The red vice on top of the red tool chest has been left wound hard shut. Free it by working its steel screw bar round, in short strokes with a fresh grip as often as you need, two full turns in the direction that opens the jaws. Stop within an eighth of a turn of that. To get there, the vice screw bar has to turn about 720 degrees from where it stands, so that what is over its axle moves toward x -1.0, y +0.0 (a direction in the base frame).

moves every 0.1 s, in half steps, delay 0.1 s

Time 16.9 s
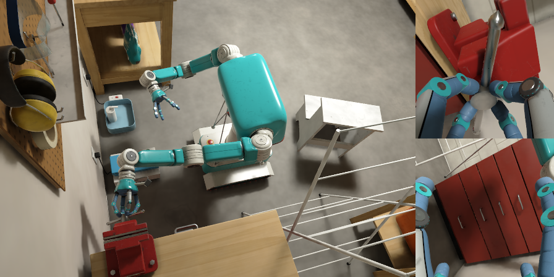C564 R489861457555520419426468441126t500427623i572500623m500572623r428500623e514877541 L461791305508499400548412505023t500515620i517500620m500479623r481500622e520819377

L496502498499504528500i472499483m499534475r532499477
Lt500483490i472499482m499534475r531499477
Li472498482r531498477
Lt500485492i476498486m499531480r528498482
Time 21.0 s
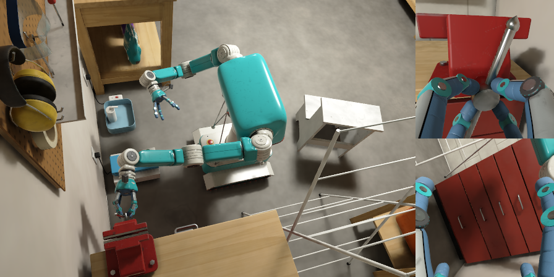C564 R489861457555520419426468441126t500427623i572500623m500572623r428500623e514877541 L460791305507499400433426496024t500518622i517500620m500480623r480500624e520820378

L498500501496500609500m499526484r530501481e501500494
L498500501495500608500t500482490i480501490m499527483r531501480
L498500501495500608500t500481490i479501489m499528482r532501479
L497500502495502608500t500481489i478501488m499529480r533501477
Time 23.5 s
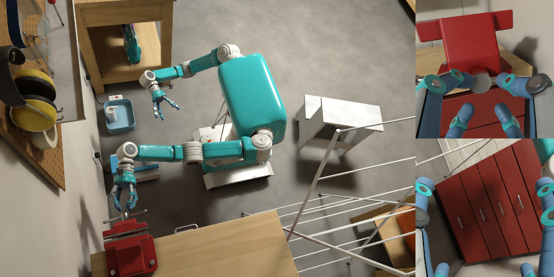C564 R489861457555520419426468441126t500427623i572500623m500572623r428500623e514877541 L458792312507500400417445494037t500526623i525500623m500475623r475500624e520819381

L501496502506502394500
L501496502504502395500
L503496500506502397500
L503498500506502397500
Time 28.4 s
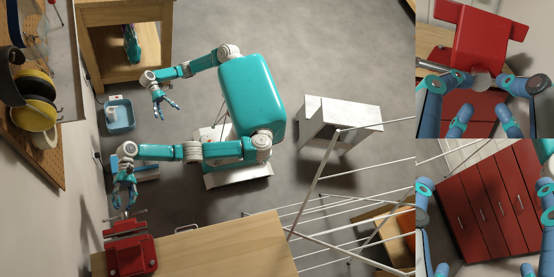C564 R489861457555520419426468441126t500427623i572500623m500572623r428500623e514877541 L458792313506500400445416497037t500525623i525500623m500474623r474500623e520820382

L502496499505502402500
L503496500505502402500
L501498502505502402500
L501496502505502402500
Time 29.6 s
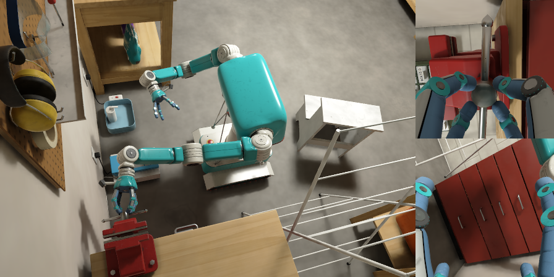C564 R489861457555520419426468441126t500427623i572500623m500572623r428500623e514877541 L459791308506500400434575496028t500520623i521500623m500479623r479500623e520820380

L502498493501500504500t500492496i487500494m500514494r513500494
L503496498500500513500t500485491i476500486m500525486r524500486
L502498499499500521500t500483491i474500485m500527485r526500485
L501498502498500550500t500482490i472500482m500528482r527500483
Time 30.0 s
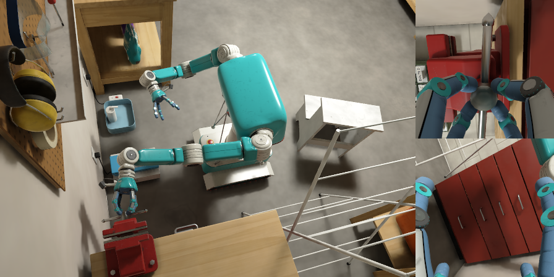C564 R489861457555520419426468441126t500427623i572500623m500572623r428500623e514877541 L460791307507500400431572495024t500518622i519500622m500480623r481500622e520820379

L501496502495500585500t500481489i470500480m500531480r529500481
L501496502496498605500
L501498502495498611500i471500481m500530481
L503498500495500611500
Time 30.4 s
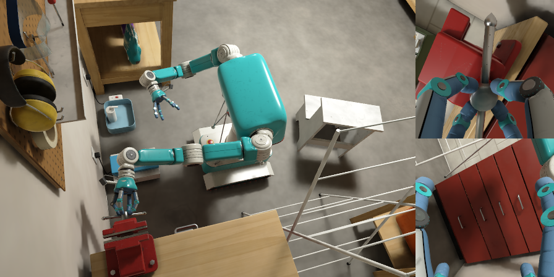C564 R489861457555520419426468441126t500427623i572500623m500572623r428500623e514877541 L459791307507500400402517493023t500518622i518500622m500480622r482500622e520819379

L503498500495500611500
L503500500496500609500
L503500500496500609500i473500483m500530480r531500479
L503502500496500609500
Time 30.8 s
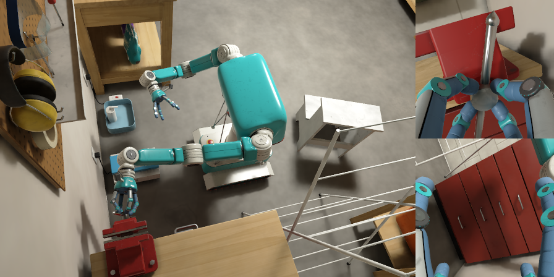C564 R489861457555520419426468441126t500427623i572500623m500572623r428500623e514877541 L459791307506499400420440495023t500517622i517500620m500480622r481500623e520820379

L501502502496500609500i474500485m500531480r532500478
L500502500496500609500
L500502500496500612500m500532479r533500477e499504493
L500502500496500612500
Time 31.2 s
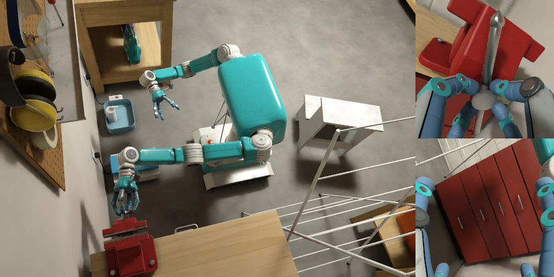C564 R489861457555520419426468441126t500427623i572500623m500572623r428500623e514877541 L460791307507499400489401500023t500516621i517500620m500480623r480500623e520820379

L499504498496502609500i474499485m500533477r533499476
L497502500496502609500
L497502500495502608500i473499484m499534475r533499475
L497502500497502574500
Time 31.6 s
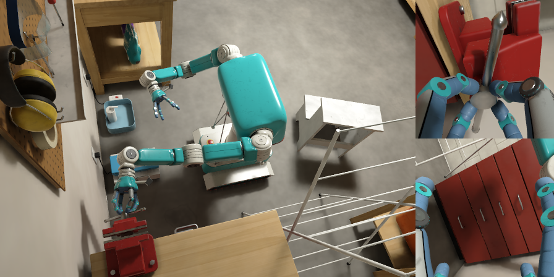C564 R489861457555520419426468441126t500427623i572500623m500572623r428500623e513877541 L460791308508499400564424506023t500516620i517500620m500479623r481500623e520820378

L497502500501502530500i472499483m499536473r533499475
Li472499483m499536473r533499475
Li472498483m499536473r533499475
Lt500485492i476498487m499532478r530499480
L496500501t500494497i489499495m500515493r514499493
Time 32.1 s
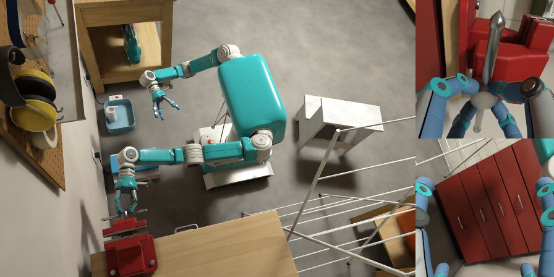C564 R489861457555520419426468441126t500427623i572500623m500572623r428500623e513877541 L460791308508499400580440507022t500515620i517500620m500479623r481500622e520820378

L495500506t500501500i500500501m500499500r499500500
L493500521t500502500i501500500m500498500r498500500
L487500538500504500500t500502500i502500500m500497500r498500500
L486500557497510500500t500502500i503500499m500496500r497500500
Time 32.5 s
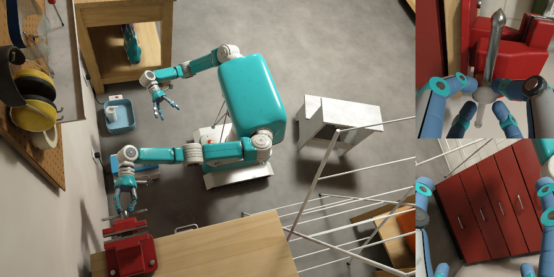C564 R489861456555520419426468441126t500427623i572500623m500572623r428500623e513877541 L459791309508500400580440506027t500519621i519500622m500478624r479500623e520820379

L490498569494516499500t500511502i512500501m500489500r488500501
L494502573492522496500t500521502i521500501m500482499r481500500
L497502574490524497500t500522502i521500502m500481500r480500500e514576540
L501504563492520499500i515500501
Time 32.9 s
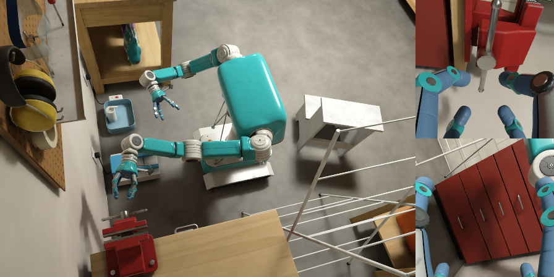C564 R489861457555520419426468441126t500427623i572500623m500572623r428500623e513877541 L456792323496496400580440499047t500529622i529500622m500468624r470500623e520830388

L502502549493516498500m500493500
L502500529t500503500i504500500
L503498510498502501500
hold
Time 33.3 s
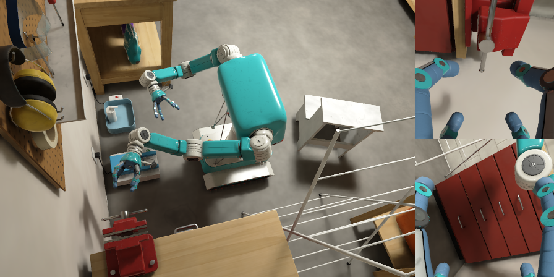C564 R489861457555520419426468441126t500427623i572500623m500572623r428500623e513877541 L456793334484491402578438493074t500544623i544500623m500456624r456500623e523840394

hold
hold
hold
hold
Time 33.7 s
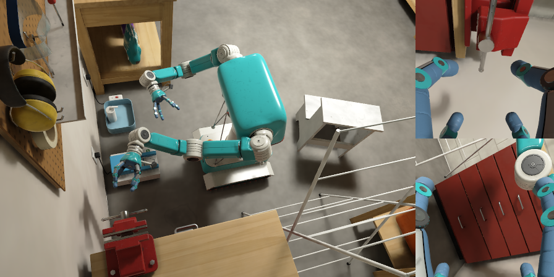C564 R489861457555520419426468441126t500427623i572500623m500572623r428500623e513877541 L456793334484491402579439493076t500544623i544500623m500455623r456500623e523840394

hold
hold
hold
hold
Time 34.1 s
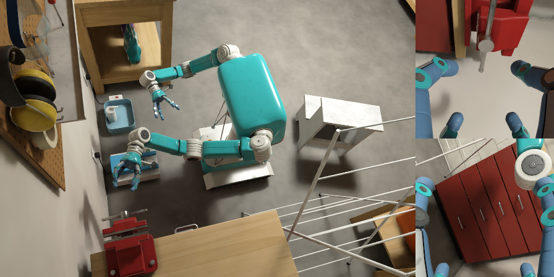C564 R489861457555520419426468441126t500427623i572500623m500572623r428500623e514877541 L456793334484491402579439493076t500544623i545500623m500455623r456500623e523840394

done
